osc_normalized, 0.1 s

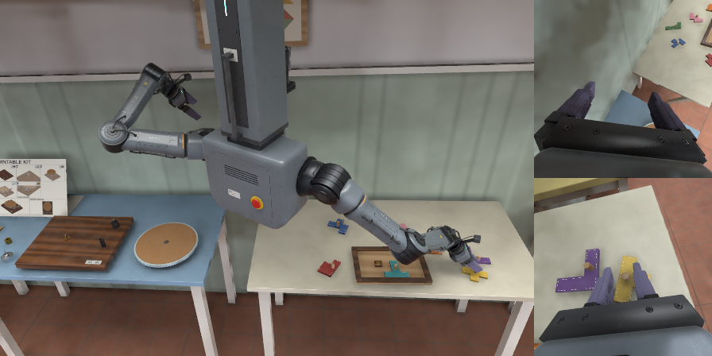R 535 -655 49, 35 -61 -71, -87 -50 0, 36. L 241 522 600, 61 -19 -77, -60 -75 -29, 94. Base. Camera -918 -750 1333, 66 51 -55, 58 -81 -6

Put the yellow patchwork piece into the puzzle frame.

[0.007, -0.009, -0.028, 0.000, 0.000, 0.000, 0.30, 0.000, 0.000, 0.000, 0.000, 0.000, 0.000, -1.00, 0.000, 0.000, 0.000]
